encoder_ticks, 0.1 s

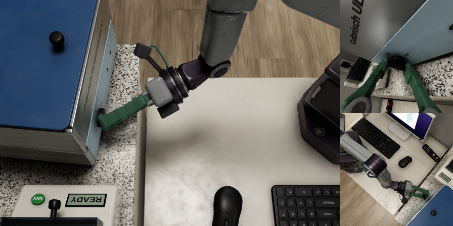R joints 47 55 123 -28 -75 69, 434 -316 55, 92 -31 -24, -33 -27 -90, 35. Camera 544 -47 700, -28 -29 -92, -71 71 -1
2577,2678,3449,1732,1197,2838,35

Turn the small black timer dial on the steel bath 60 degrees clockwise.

2579,2678,3451,1731,1195,2837,52
